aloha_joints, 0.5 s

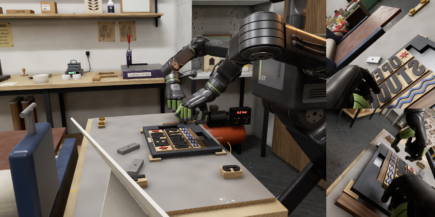R joints 101 62 -115 112 127 -45 -62, 390 -172 55, 0 10 -99, 1 99 10, 18, tips 16 22 107, 17 67 107, 6 43 74, -10 40 66, -21 39 59. L joints 106 23 -113 131 49 -80 113, 404 32 81, 9 -2 -100, -99 7 -9, 15, tips 17 -26 107, 17 -68 108, 6 -43 74, -10 -40 64, -21 -39 59. Torso joints 382. Base. Camera 656 906 386, -17 -95 -26, -98 18 -2
[1.855, 0.403, -1.977, 2.280, 0.848, -1.394, 1.973, 0.16, 0.017, -0.026, 0.107, 0.017, -0.068, 0.108, 0.006, -0.043, 0.074, -0.010, -0.040, 0.064, -0.021, -0.039, 0.059, 1.762, 1.089, -2.014, 1.956, 2.224, -0.793, -1.077, 0.19, 0.016, 0.022, 0.107, 0.017, 0.067, 0.107, 0.006, 0.043, 0.074, -0.010, 0.040, 0.066, -0.021, 0.039, 0.059, 0.382, 0.000, 0.000, 0.000]

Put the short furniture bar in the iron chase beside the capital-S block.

[1.896, 0.659, -2.081, 1.992, 0.925, -0.922, 1.416, 0.16, 0.018, -0.026, 0.107, 0.017, -0.068, 0.108, 0.006, -0.043, 0.074, -0.010, -0.040, 0.066, -0.021, -0.039, 0.060, 1.762, 1.091, -2.015, 1.957, 2.223, -0.793, -1.075, 0.14, 0.017, 0.027, 0.105, 0.017, 0.066, 0.107, 0.007, 0.044, 0.074, -0.010, 0.040, 0.066, -0.021, 0.039, 0.060, 0.382, 0.000, 0.000, 0.000]
